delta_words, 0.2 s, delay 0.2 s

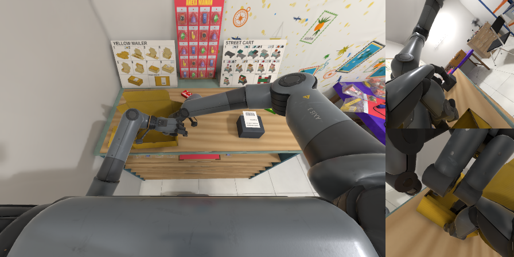R -94 628 384, 2 100 0, -100 2 -5, 5, tips 16 36 122, 24 57 123, 6 58 123, -14 58 120. L -57 554 312, 52 84 11, -85 51 15, 21, tips 17 -20 108, 26 -72 109, 6 -44 75, -13 -40 67. Base. Head 0 58. Camera 675, 0 85 53, 100 0 0

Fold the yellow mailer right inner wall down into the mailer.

R down 3 tipaway 0 close 4t502516495i500492497m500492496r499498499 L down 14 away 2 cw 1 open 1t499500500i500499500m500500500r500501499
